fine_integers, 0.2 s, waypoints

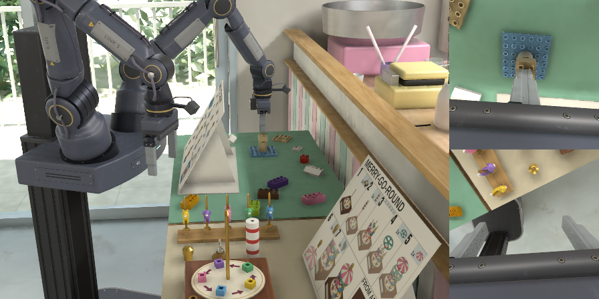R 353 -286 243, 0 0 -100, 0 -100 0, 110. L 406 469 92, 0 0 -100, 34 -94 0, 0. Base. Camera 910 -1476 747, -30 89 -34, 95 31 -2
35271,-28578,24337,-31414,0,34,11000,40558,46918,9172,-30907,-5360,-2,0,0,0,0

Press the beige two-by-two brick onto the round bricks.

35263,-28572,24318,-31412,0,16,11000,40543,46940,8294,-30910,-5360,0,141,3,2,0
